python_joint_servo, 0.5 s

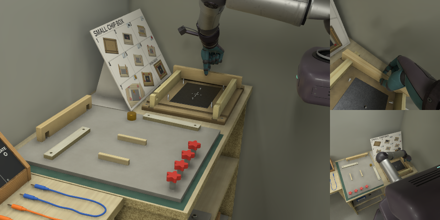R joints -5 82 -60 84 56 28 32, 507 -379 70, -1 1 -100, 0 -100 -1, 5, tips 15 33 124, 15 61 125, 7 45 63, -10 43 56, -22 42 51. Torso joints 844. Base. Camera 134 1230 630, 29 -86 -41, -94 -34 4
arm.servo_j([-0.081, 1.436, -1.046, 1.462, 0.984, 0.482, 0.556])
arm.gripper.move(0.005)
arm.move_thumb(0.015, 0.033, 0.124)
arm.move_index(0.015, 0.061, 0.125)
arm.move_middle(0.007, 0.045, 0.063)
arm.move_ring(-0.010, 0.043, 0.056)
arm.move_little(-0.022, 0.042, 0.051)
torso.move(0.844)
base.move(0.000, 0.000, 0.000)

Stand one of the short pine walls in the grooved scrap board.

arm.servo_j([-0.075, 1.453, -1.036, 1.451, 0.988, 0.472, 0.564])
arm.gripper.move(0.000)
arm.move_thumb(0.016, 0.045, 0.121)
arm.move_index(0.017, 0.050, 0.121)
arm.move_middle(0.006, 0.045, 0.063)
arm.move_little(-0.021, 0.042, 0.050)
